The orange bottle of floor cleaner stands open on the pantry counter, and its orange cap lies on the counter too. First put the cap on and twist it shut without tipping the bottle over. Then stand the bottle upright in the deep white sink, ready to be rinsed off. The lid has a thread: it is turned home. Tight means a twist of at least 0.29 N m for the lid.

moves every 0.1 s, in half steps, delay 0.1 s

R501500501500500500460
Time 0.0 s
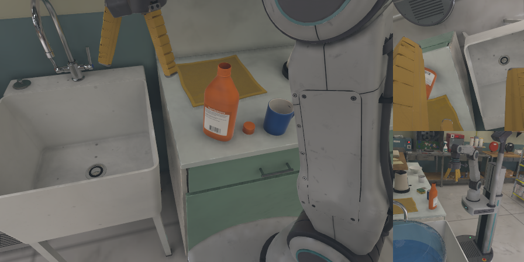C546 R477556347500600500402500478101e526512305

R513504505500498500460
R529508508500494500460
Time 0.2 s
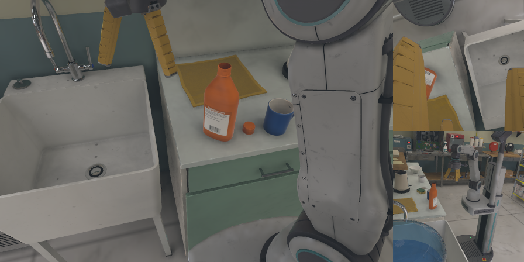C546 R478557347500600500403500477100e527512305

R556516513500490500500
R582526519500486500461
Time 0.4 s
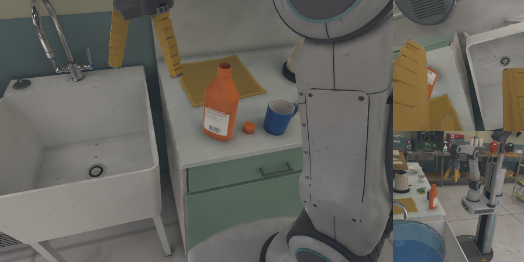C546 R483558348500600500404500474087e530511303

R597532524500484500500
R601536528500484500500
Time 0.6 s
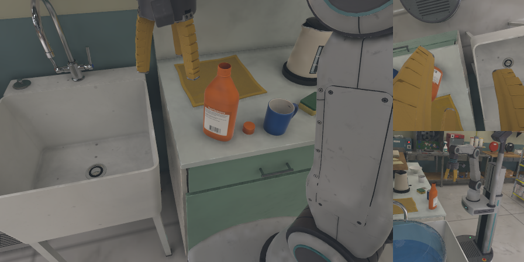C546 R494562351500600500405500468071e536509301

R601540531500484500500
R601544531500484500500
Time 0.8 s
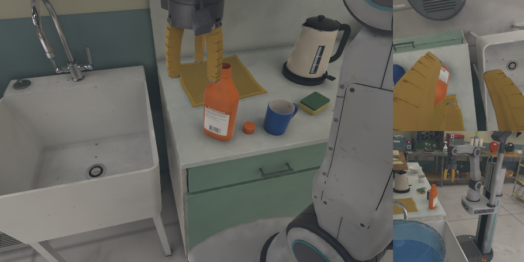C546 R505566354500600500407500462057e541508298

R598548534500484500500
R594552535500484500500
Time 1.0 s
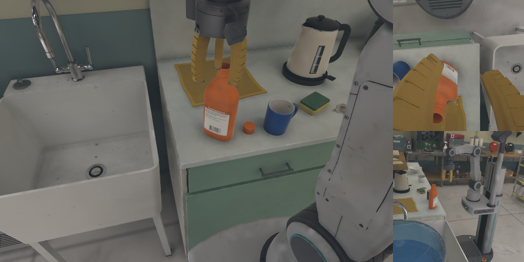C546 R515571357500600500410500457056e544507297

R591556538500484500500
R588560541500484500500
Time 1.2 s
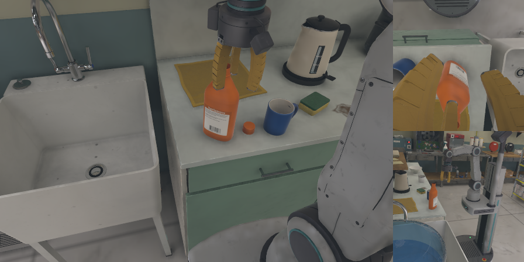C546 R525577361500600500413500451056e546507298

R581566545500484500500
R572572550500484500500
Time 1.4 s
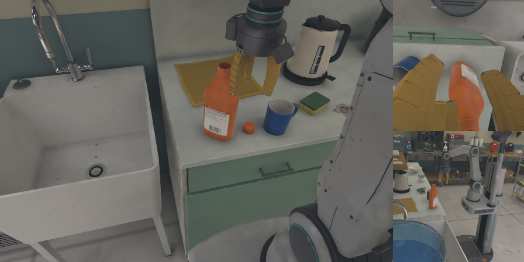C546 R534584365500600500416500446056e547508302

R561580553500484500500
R549586555500484500500
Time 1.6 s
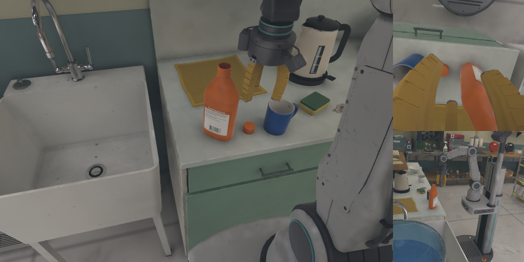C546 R541593370500600499419500441056e548510309

R532590557501486501500
R514590558501490501500
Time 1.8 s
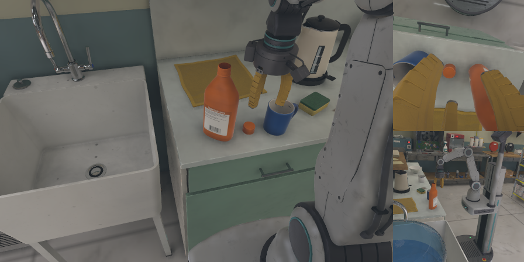C546 R545602376500600499422500437056e548513317

R502576548501494501500
R495556535
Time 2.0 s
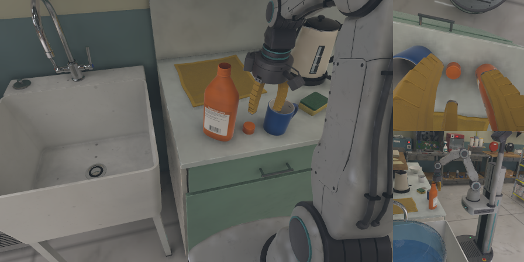C546 R545611381500600499424499435056e548516325

R495532521503498500500
R497512508
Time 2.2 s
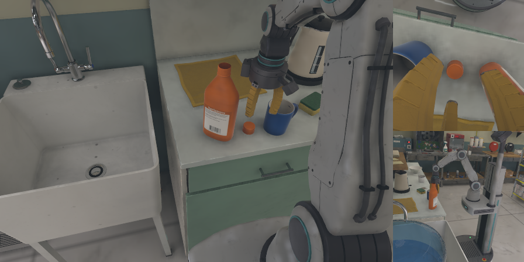C546 R544615384500600500424500435056e548518328

hold
hold
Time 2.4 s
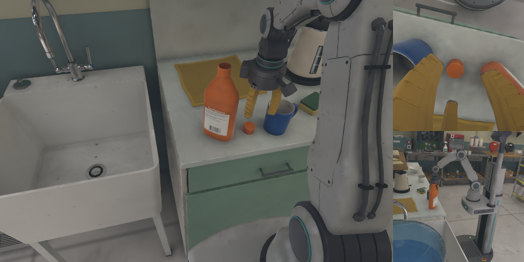C546 R544615384500600500425500434056e548518328

R501502501
R500512506500502500500
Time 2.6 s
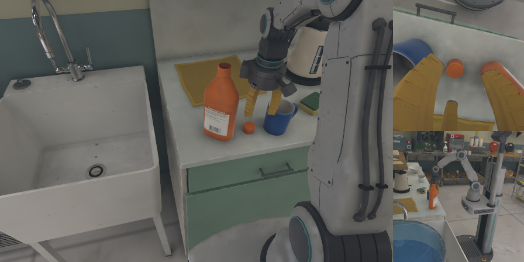C546 R544615384500600500425500434056e548518328

R498526510500504500500
R497544517500506500500
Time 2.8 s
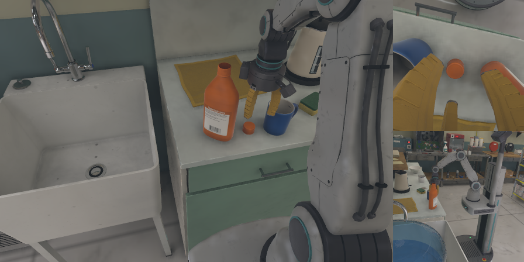C546 R544618385500600500424500435056e548520330

R497560523
R497570523500502500500
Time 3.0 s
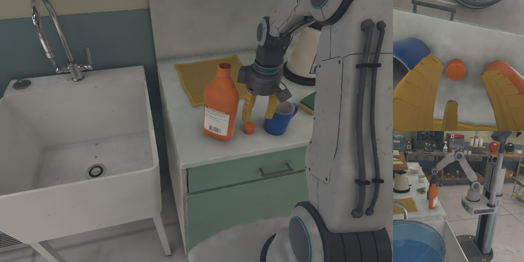C546 R544624387500600500422500437056e547523335

R497570520
R497558514
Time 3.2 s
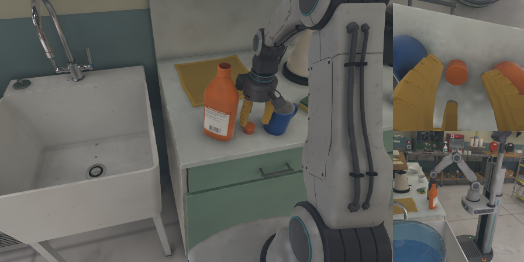C546 R543632389500600500422500437056e547527340

R498546507500500500460
R500532503500500500460
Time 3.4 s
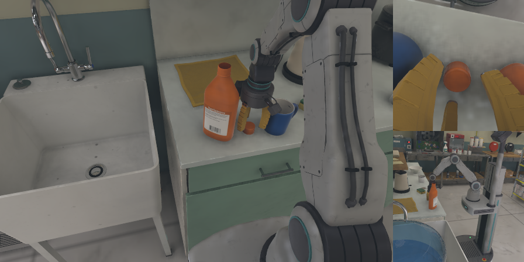C546 R543637390500600499422500437056e546530343

R501522501500500500460
R503512500
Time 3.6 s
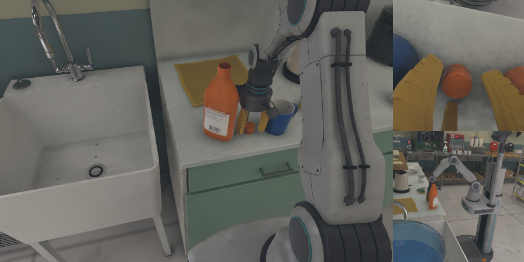C546 R543640391500600499422500437056e546531345

hold
R500500500501500501460
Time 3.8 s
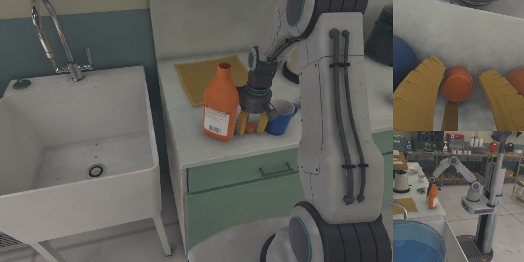C546 R543640391500600499422500437043e546532345

R500500500500500500460
R500500500500500500461
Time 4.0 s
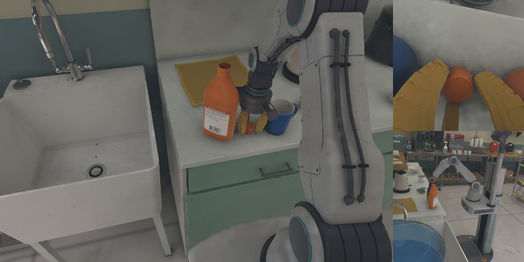C546 R543640390500600500422500437038e546532345

hold
hold
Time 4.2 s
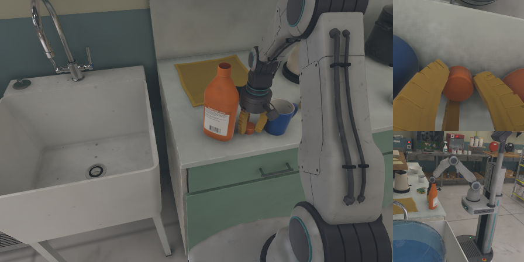C546 R543640390500600500422500437037e546531345

hold
R501486499
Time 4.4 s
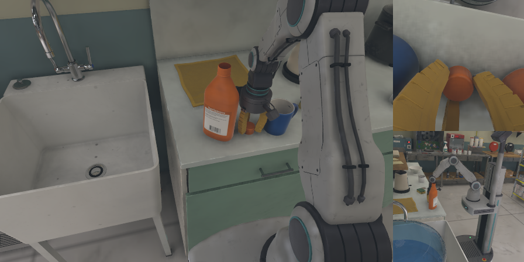C546 R543640390500600500422500437037e546531345

R503466497
R504438496
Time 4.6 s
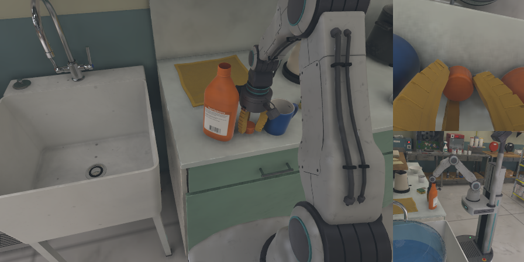C546 R543637390500600500422500437037e546530343

R504416496
R504400496
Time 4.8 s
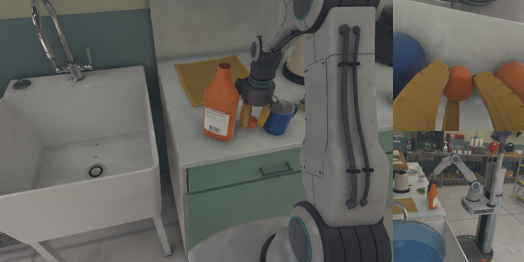C546 R543628390500600500422500437037e547525338

R507394496500498500500
R508392500500484500500
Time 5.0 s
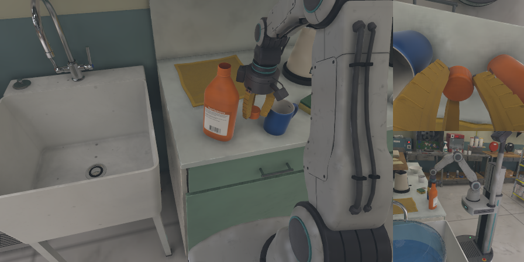C546 R544616389500600501423500437037e547521332

R508392500497470500500
R506392500497462500500
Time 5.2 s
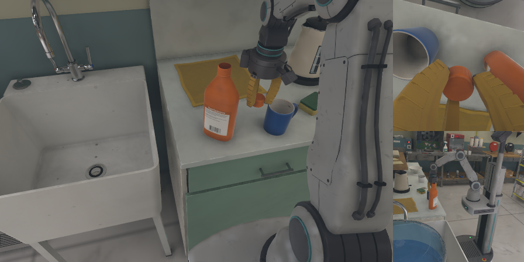C546 R545604389500600500430500429037e548518328

R501392499500460500500
R487394498500460500500
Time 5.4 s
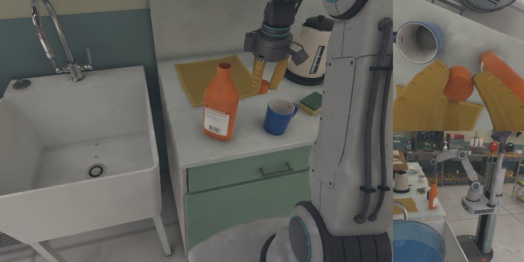C546 R545592389500600500441500419037e548516324

R470398498500460500500
R446414499499460499500
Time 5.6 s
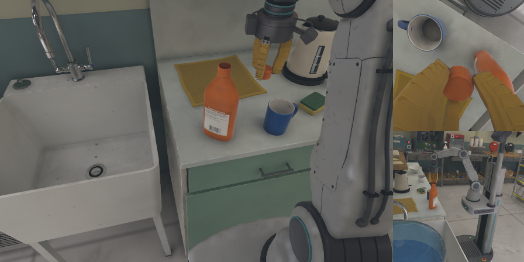C546 R542581389500600501454501411037e547515323

R426430498499462499500
R412458498499462499500
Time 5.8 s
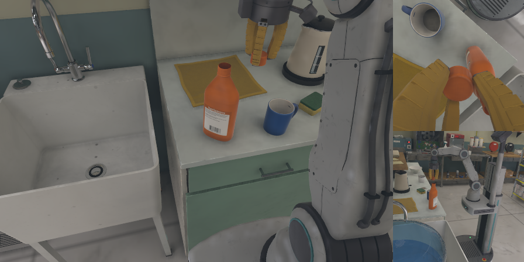C546 R534573388500600500467500406037e544516323

R412480498500460500500
R431494497500460500500
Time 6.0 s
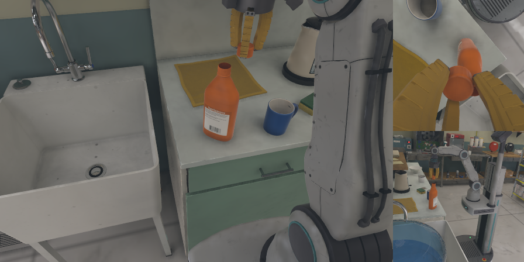C546 R525570388500600500481500402037e540517324

R455500499500464500500
R479502501500478500500
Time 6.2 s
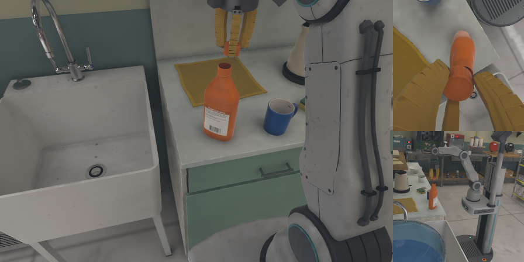C546 R519570388500600500495500400037e538517325

hold
hold
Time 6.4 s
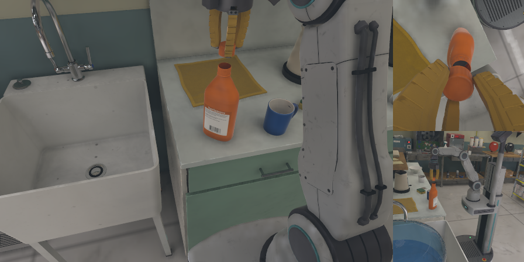C546 R518570388500600500499500400037e538518325

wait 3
R504500502
hold
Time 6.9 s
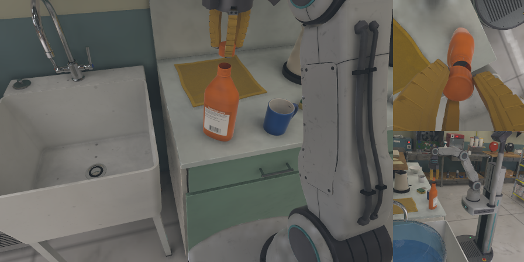C546 R518570388500600500498500400037e538518325

hold
hold
R500512497
